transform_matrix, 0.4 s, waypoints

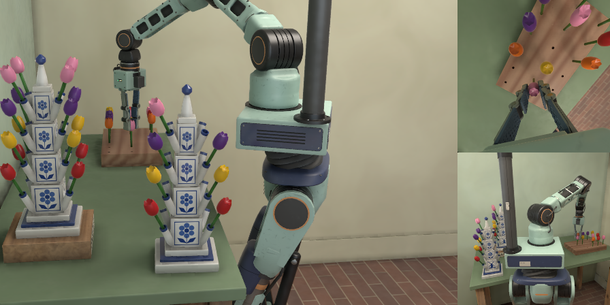R 547 -330 127, 0 0 -100, -40 -92 0, 24. Base. Camera -147 1579 643, 17 -94 -29, -98 -19 3
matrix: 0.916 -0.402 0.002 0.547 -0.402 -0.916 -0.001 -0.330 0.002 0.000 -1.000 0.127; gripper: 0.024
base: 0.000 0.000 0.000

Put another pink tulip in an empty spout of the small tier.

matrix: 0.919 -0.393 0.011 0.541 -0.393 -0.919 -0.008 -0.316 0.013 0.003 -1.000 0.199; gripper: 0.001
